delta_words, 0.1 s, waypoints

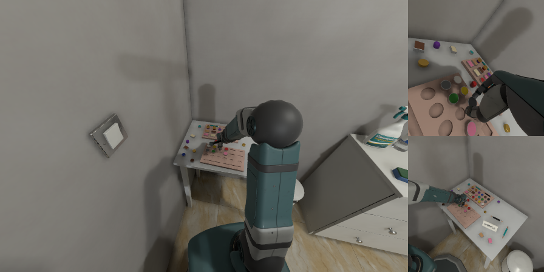R 97 632 581, 0 100 1, -8 -1 100, 11, tips 15 28 124, 16 65 125, 6 45 63. Base. Camera 687, 0 68 73, 100 0 0

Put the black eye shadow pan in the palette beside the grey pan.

R left 35 down 6 near 13 ccw 3 close 11t501510498i501491498m500500500 B500500500
